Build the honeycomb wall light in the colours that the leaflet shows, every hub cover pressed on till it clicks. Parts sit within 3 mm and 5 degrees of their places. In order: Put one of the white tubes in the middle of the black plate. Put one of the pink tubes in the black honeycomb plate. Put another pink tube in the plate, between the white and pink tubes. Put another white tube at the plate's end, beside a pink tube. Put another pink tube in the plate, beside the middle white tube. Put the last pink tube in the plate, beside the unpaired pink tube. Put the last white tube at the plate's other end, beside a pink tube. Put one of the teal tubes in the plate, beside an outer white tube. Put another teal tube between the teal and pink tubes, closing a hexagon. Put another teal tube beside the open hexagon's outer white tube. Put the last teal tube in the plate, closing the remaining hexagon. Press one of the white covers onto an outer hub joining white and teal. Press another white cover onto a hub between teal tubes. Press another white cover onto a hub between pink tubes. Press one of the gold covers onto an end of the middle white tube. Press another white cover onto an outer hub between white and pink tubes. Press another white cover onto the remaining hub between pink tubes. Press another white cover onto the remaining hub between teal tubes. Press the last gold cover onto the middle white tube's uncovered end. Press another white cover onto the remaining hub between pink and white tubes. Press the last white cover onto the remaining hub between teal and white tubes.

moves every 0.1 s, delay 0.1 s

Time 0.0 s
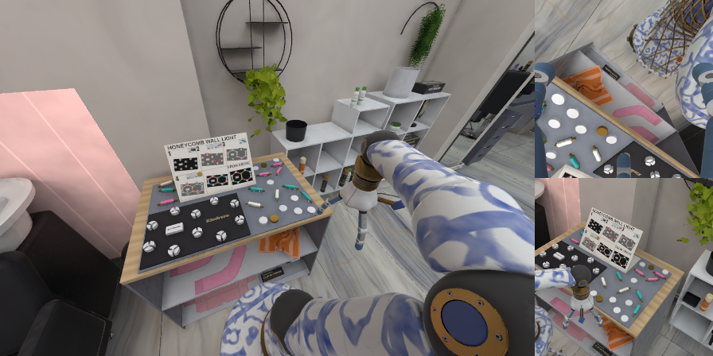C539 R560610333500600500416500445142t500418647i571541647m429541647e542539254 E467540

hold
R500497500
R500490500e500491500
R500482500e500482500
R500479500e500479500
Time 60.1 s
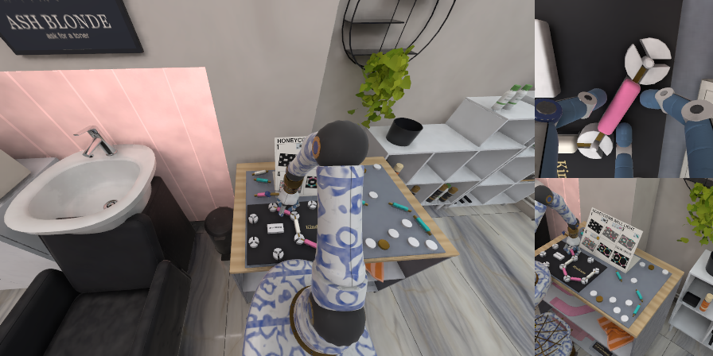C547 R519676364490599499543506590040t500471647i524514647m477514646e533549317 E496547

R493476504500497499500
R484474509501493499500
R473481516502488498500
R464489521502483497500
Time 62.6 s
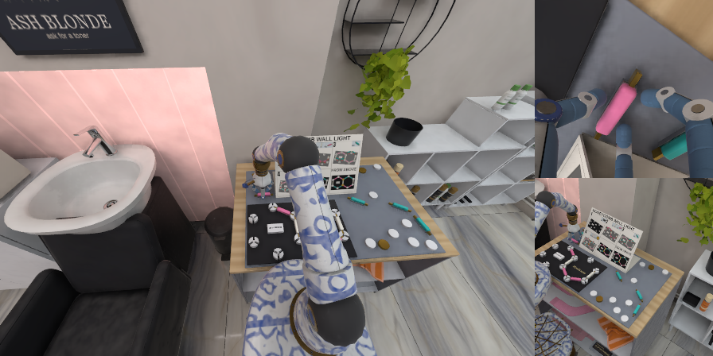C547 R493679390500600500491500600041t500471647i524514646m475514646e518566330 E496547

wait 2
Rt500503500i498499500m501499500
Rt500509500i493496500m506496500
Rt500511500i490494500m509494500
Rt500502500i498499500m501499500
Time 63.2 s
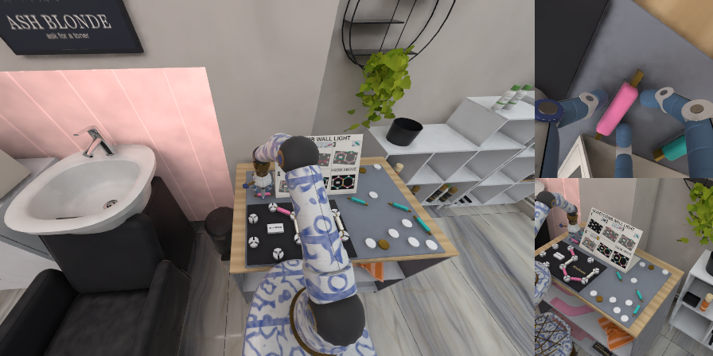C547 R493679390500600500491500600033t500477647i521512647m478513646e518566330 E496547

Rt500505498i494497498m506497498
Rt500507497i493495496m507496497
Rt500507497
Rt500507497i494495497
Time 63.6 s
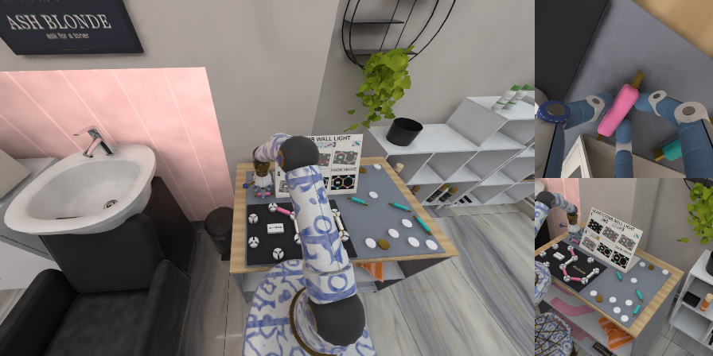C547 R493679390500600500491500600024t500480646i516510646m483511645e518566330 E496547

Rm504496498
hold
Ri496495498m503495498
R500498500
R500489500
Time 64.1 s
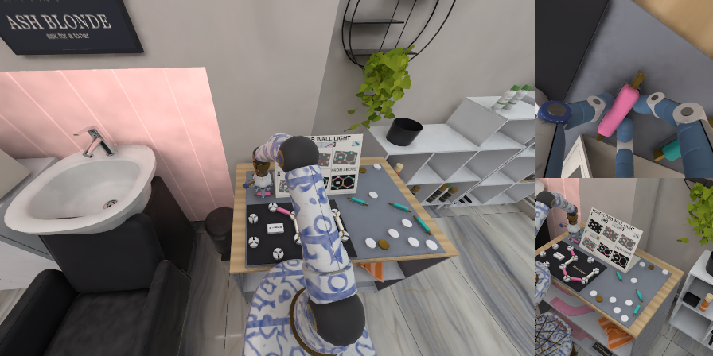C547 R493679390500600500491500600021t500480646i515510645m485510645e518566330 E496547

R500479498500499500500
R500473487500493499500
R499471475499485498500
R499480463498479498500i498495498m502495498
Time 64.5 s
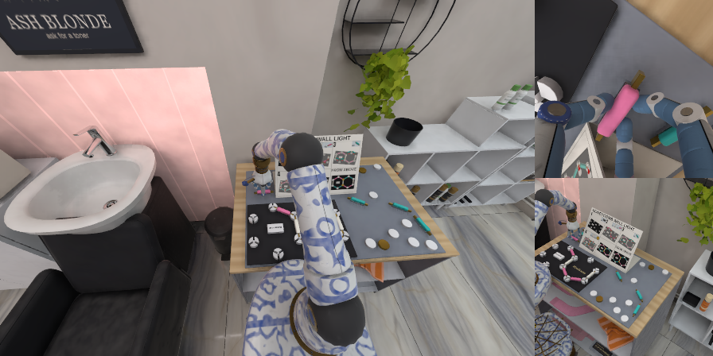C547 R493669386501600501483500599021t500480646i514510645m485510645e519558323 E496547

R499492456497477498500
R499500456497479498500
R499504460497482498500
R498510472497487499500
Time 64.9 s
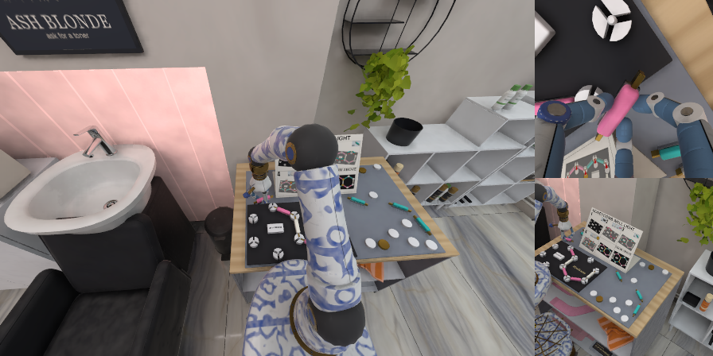C547 R493666370504600499456503590021t500480646i515510645m485509645e521550316 E496547

R499513484498493499500
R500510492
hold
hold
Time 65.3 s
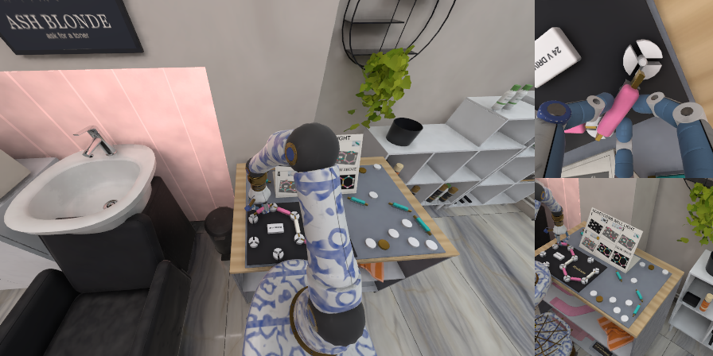C547 R493670361505600497445506583021t500480646i515510645m485509645e520550315 E496547

Ri499494499m501495499
R500500500500499500500
R500501500500498500500
R501502501500498500500t500507498i495497498m505497498
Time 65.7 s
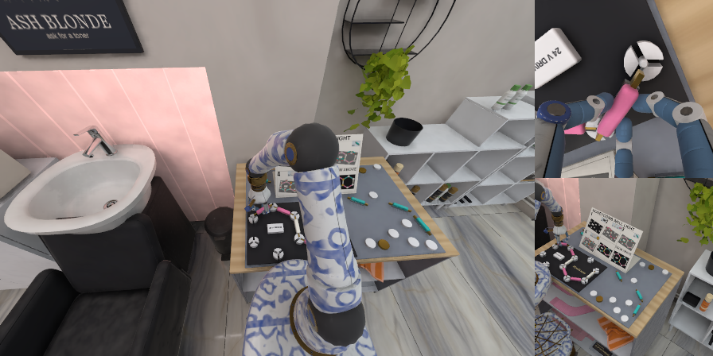C547 R493671361505600497444506583021t500480646i515509645m484509645e520550315 E496547

R501504501
R500505500
R500505499
R500505500i496495497m503496498
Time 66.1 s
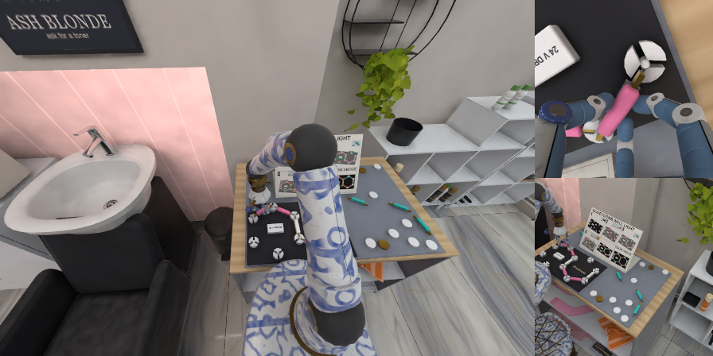C547 R493672361505600497443506582020t500480647i514510645m486510645e520550316 E496547

R500505500
R500504500
R500504500
R500505500t500507497i498495498m502496498
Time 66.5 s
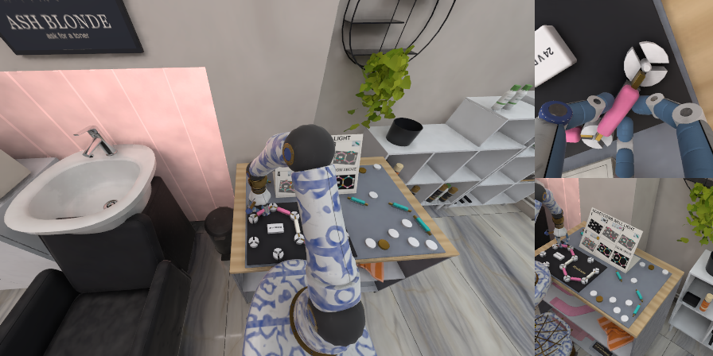C547 R493675361505600497443506582019t500480647i513510645m486510645e519551317 E496547

R500505500
R500505500
hold
hold
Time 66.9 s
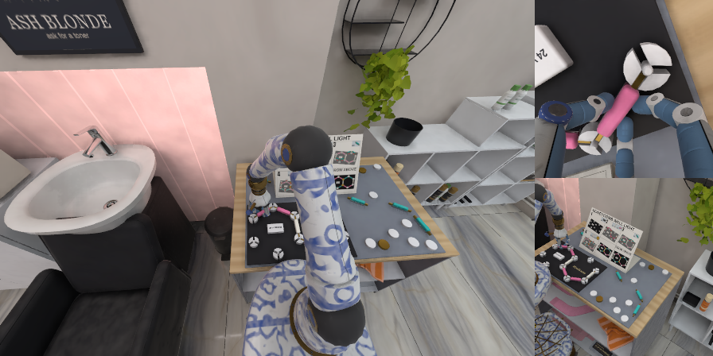C547 R493677361505600497443506582020t500480647i514510645m486510644e519553318 E496547

hold
Ri498494499m501495499
Rt500505498i499496499m501497500
Rt500502500i499499500m500499500
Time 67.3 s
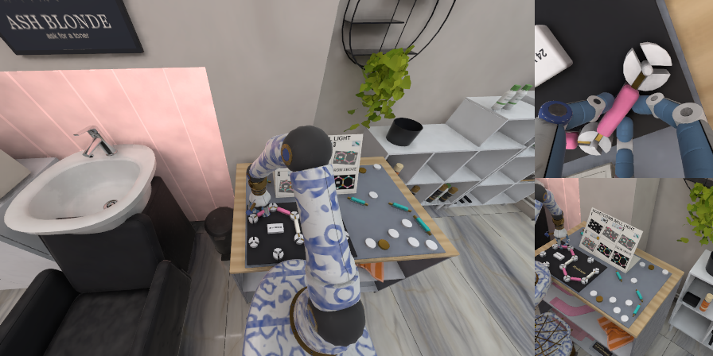C547 R493677361505600497443506582020t500480647i514510645m486509644e519553318 E496547

Rt500499500i500501500m500501500
Rt500499500i501501500m499501500
Rt500498499i502501499m498501499
Rt500498500i503501500m497501500
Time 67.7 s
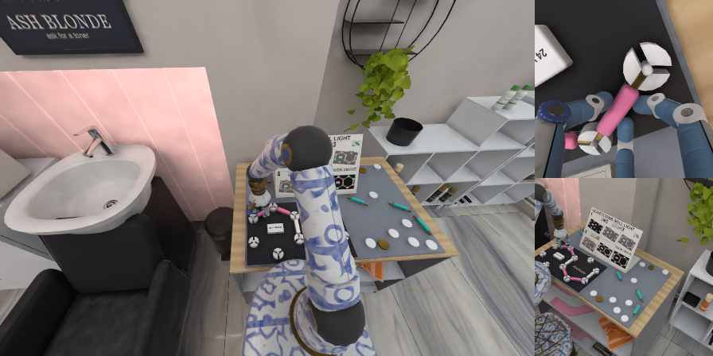C547 R493677361505600497443506582022t500478647i514511645m485511645e519553318 E496547

Rt500494499i506502500m494503500
Rt500494500i508503501m493503501
Rm494502502
Ri505502501m495501501
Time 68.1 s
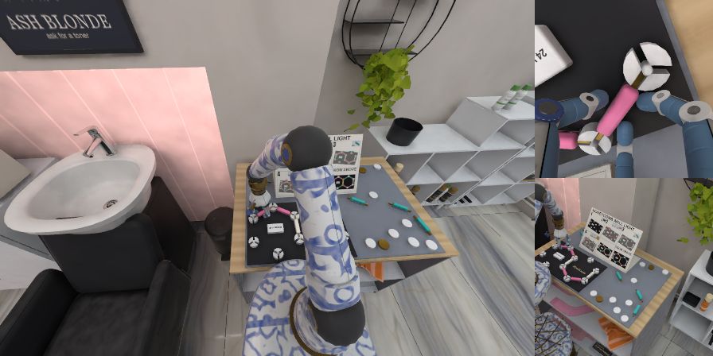C547 R493677361505600497443506582036t500472647i521513645m478513645e519553318 E496547

R500498500i503501501m497501501
R500490500
R500481503
R499475515501501501500
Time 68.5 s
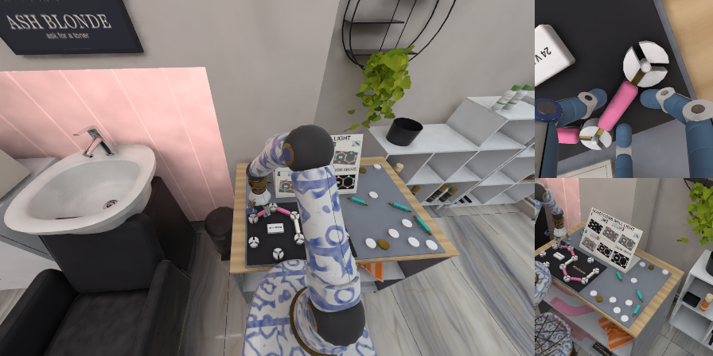C547 R493672362505600497443506582040t500472647i524514646m476514646e520551316 E496547

R498475530503503501500
R497485543504504501500
R496495551505505501500
R496499554506507502500
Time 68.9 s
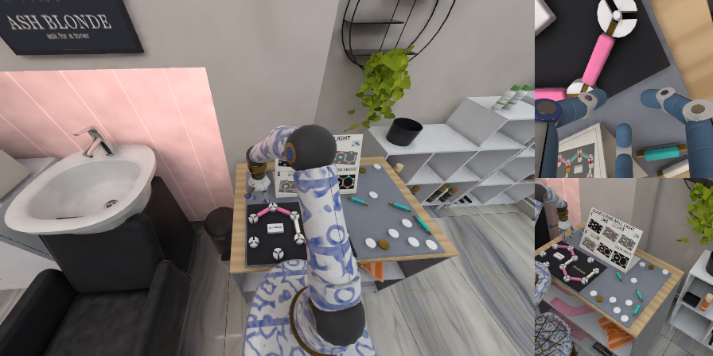C547 R491666377504600501447501585040t500472647i524514646m476514646e521552318 E496547

R495500555507507502500
R495500554508507502500
R495500555508507503500
R496500555507507503500
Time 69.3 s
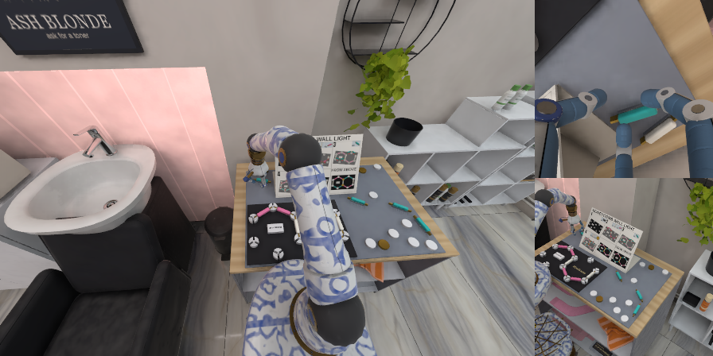C547 R489665401501599510456491590040t500472647i524514646m476514646e518563328 E496547

R496501553507506503500
R496503549506505502500
R497507542505504502500
R497513529504502502500
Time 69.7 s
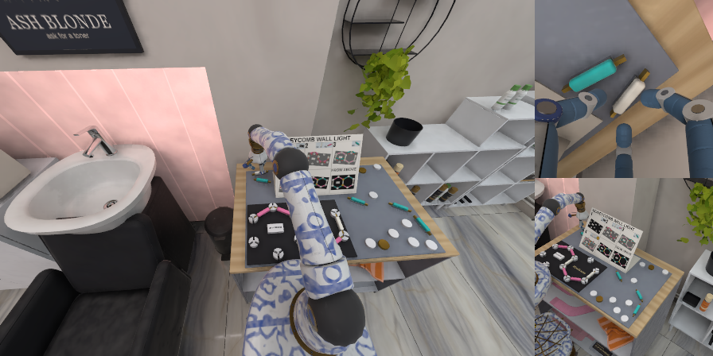C547 R487666426499598518465483592040t500472647i524514646m476514646e515586340 E496547

R499516516503501501500
R499510507
hold
R500500500
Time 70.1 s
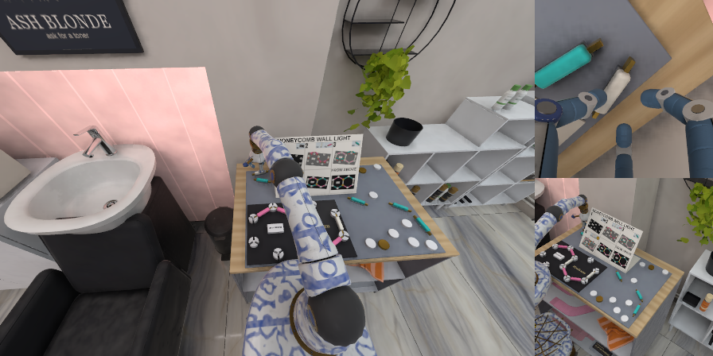C547 R486671430498598520466480592040t500472647i524514646m476514646e514594342 E496547

hold
R501501500
R503504499500501500500
R506507498500502500500
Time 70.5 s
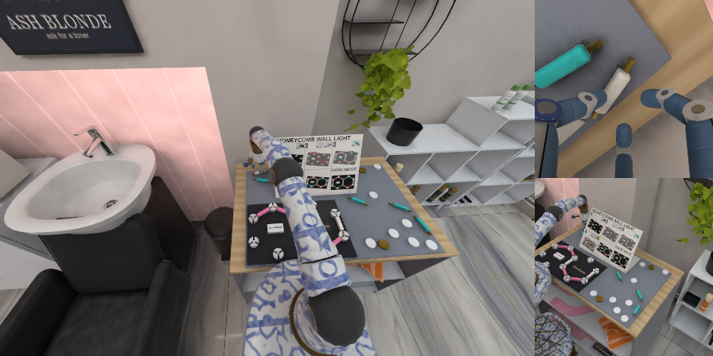C547 R487671430498598521467480592040t500472647i524514646m476514646e514593342 E496547

R505509499501502500500
R502511499500502500500
R500511500500502500500
R500510500
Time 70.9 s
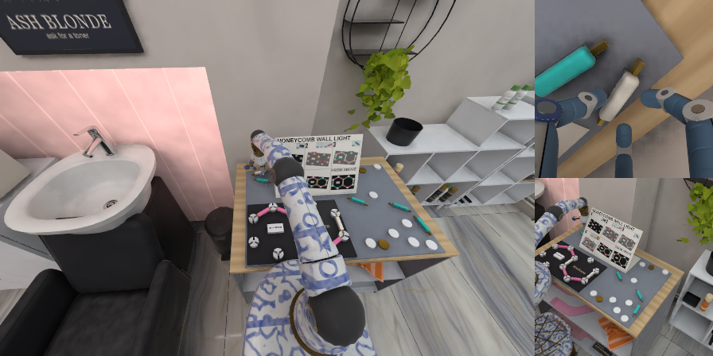C547 R488676429499598521470480593040t500472647i524514646m476514646e515593342 E496547

R500505500
hold
R500500500
hold
Rt500503500i498499500m502499500
Rt500509500i494496500m507496500
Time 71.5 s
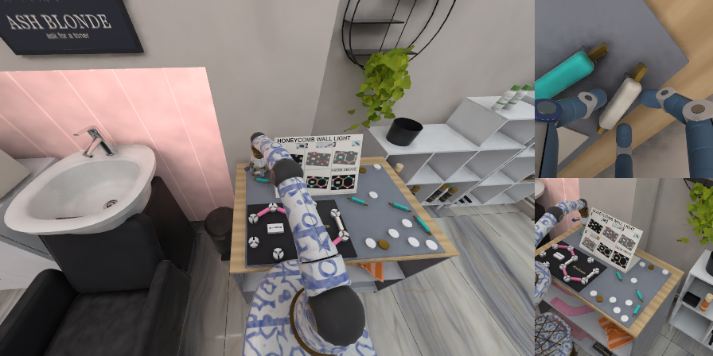C547 R488678430499598521470479593040t500472647i524514646m476514646e515595342 E496547

R500500500t500507500i495497500m505497500
Rt500504498i495497498m505497498
Rt500506497i491495496m509495496
Ri492495497
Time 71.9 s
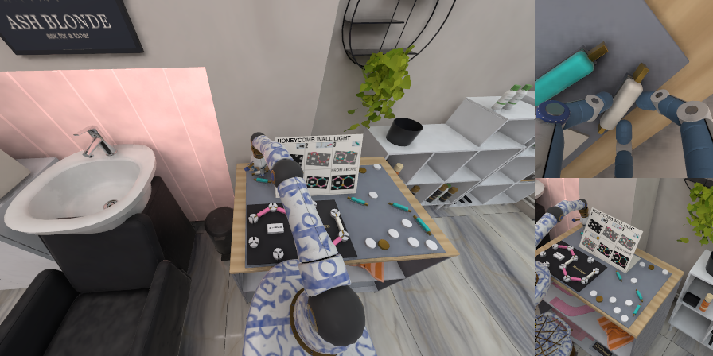C547 R488678430499598521470479593025t500479646i518511645m482511645e515595342 E496547

Rm506496498
hold
Rt500505498
Rt500506498
hold
R500498499
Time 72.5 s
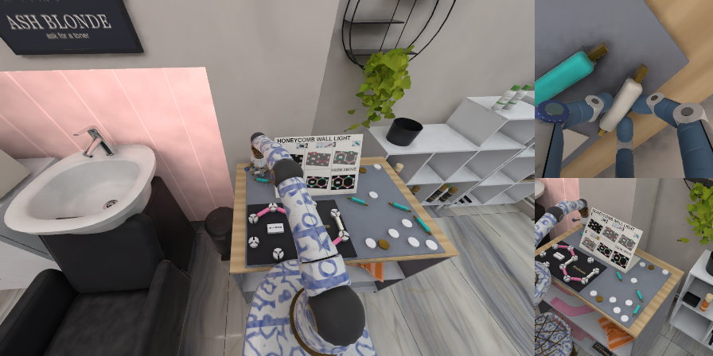C547 R488678430499598521470479593020t500479646i514509644m486509644e515595342 E496547

R500490499
R500480497
R499473485499495499500
R498471471498489497500
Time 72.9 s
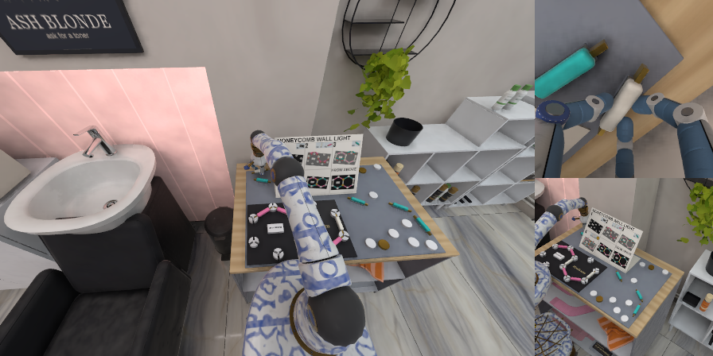C547 R488674429499598521470479593020t500480646i514510644m486510644e515591341 E496547

R498481459498484496500
R497493450497481496500e510454478
R496499447496479496500
R496500448496476496500
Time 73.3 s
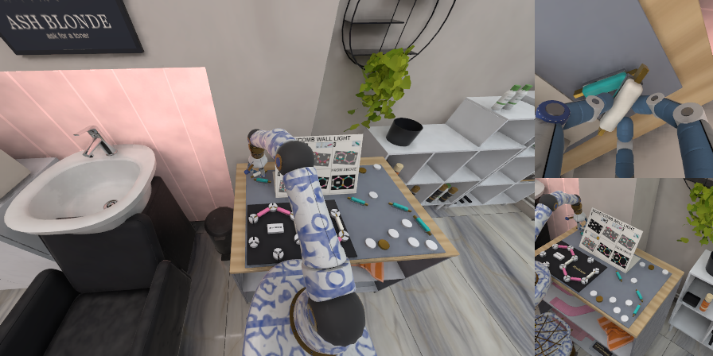C547 R487666412499598519449483584020t500480646i514510644m486510644e518570332 E496547

R496500449496475495500
R496500448496475495500
R496500449496475496500
R496500449495474496500
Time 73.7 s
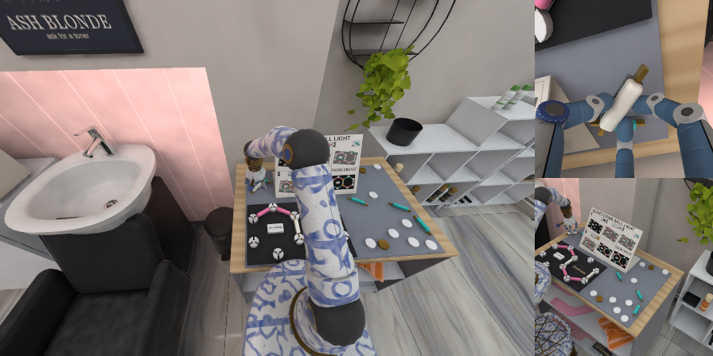C547 R486666389500599515421491560020t500480646i514510644m486510644e521557323 E496547

R496500450495475496500
R496500449496475497500
R496500448496477498500
R496500447496478498500
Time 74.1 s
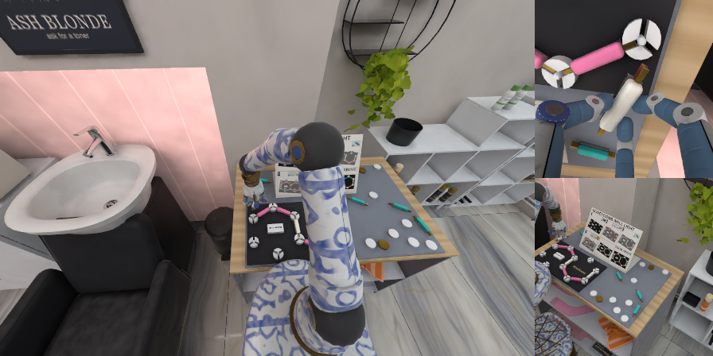C547 R484666366501600510403498526020t500480646i514510644m486510644e523548314 E496547

R496502452496482498500
R497504457497486498500
R497509470498490499500
R498513482498494500500
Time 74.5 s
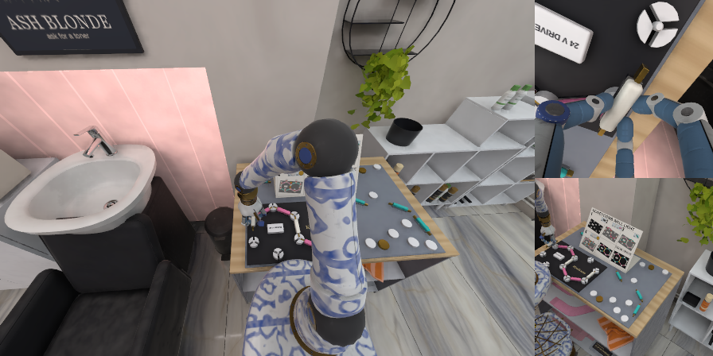C547 R483667343501600506400502496020t500480646i514510644m486510644e522542305 E496547

R500509492
hold
hold
hold
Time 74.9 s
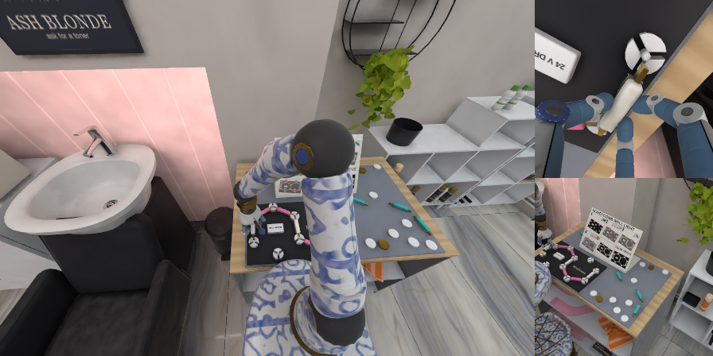C547 R483670339501600504400501493020t500480646i514510644m486510644e522543306 E496547

hold
hold
R500501500
R500502500500499500500
R501503500
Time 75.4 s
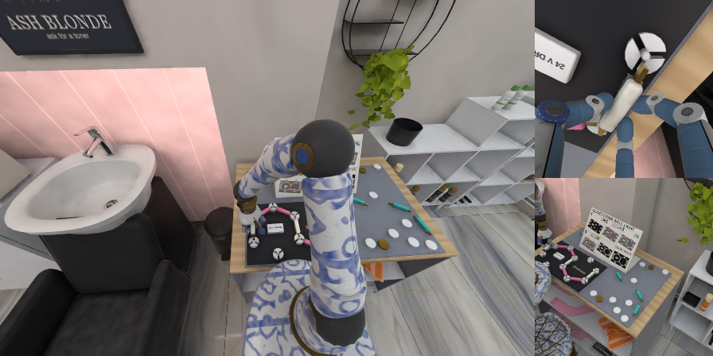C547 R483670339501600504400501493020t500480646i514510644m486510644e522543306 E496547

R501504500500499500500
R500505500
R500505500
R500505500
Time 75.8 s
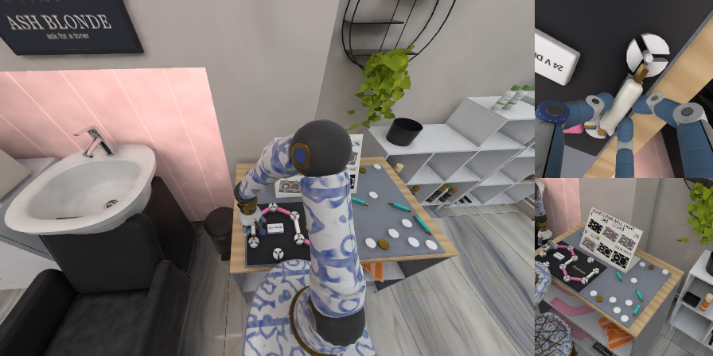C547 R483673339501600504400501491020t500480646i514510644m486510644e521544308 E496547

R500505500
R500505500
R500505500
R500505500
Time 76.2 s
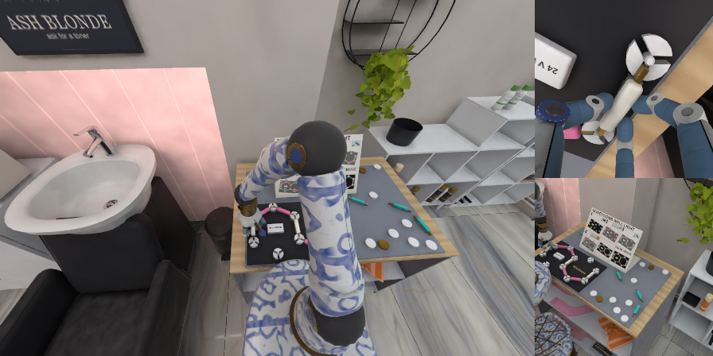C547 R483675339501600504400501491020t500480646i514510644m486510644e520545309 E496547

R500505500
R500503500
R500501500
hold
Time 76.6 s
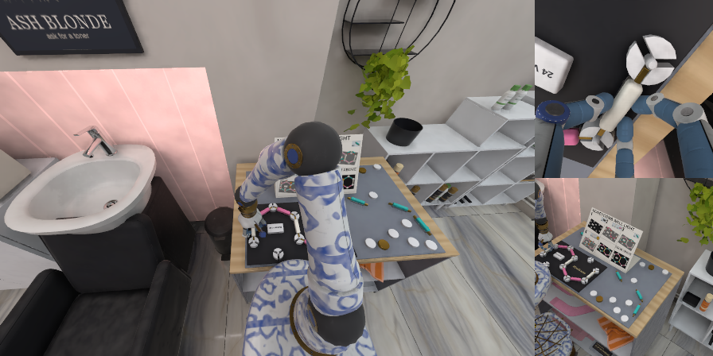C547 R483677339501600504400501491020t500480646i514510644m486509644e519546310 E496547

hold
Rt500503499i499498499m501499499
Rt500501500i500500501m500500501
Rt500499500i501501500m499501500
Rt500498500i502501500m498501500
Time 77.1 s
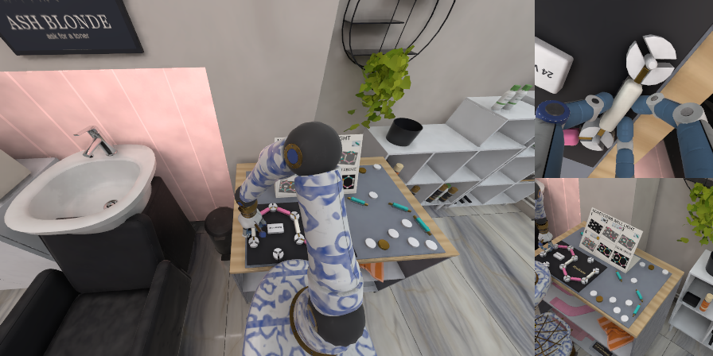C547 R483677339501600504400501491021t500479646i514510645m486510645e519546310 E496547

Rt500498500i503501500m497501500
Rt500497500i503501500m497501500
R500500500t500495500i507503501m494503501
Ri507503501m493503501
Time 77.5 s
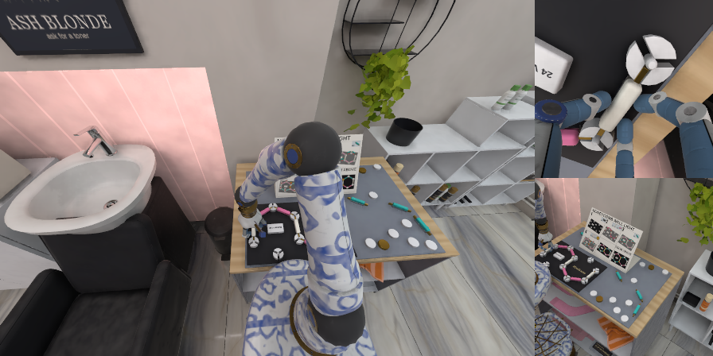C547 R483677339501600504400501491028t500475646i517512645m483511645e519546310 E496547

Rt500497500i507503501m493503501
Ri504501501m495502501
R500495500
R500486501i501500501m499500501
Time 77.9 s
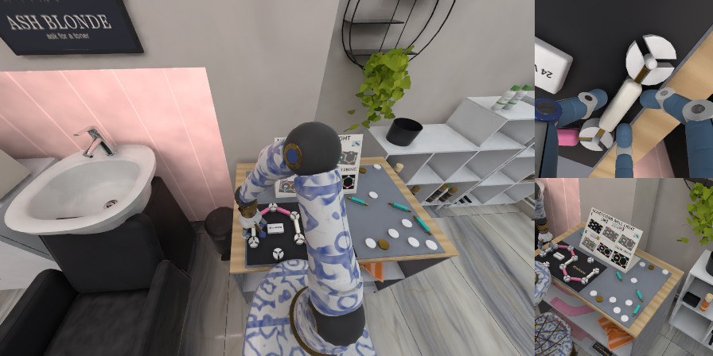C547 R483676339501600504400501491040t500472646i524514646m476514646e519546310 E496547

R501478507500504500500m499500501
R502476518500510500500
R503481530500517501500
R504489539499523501500
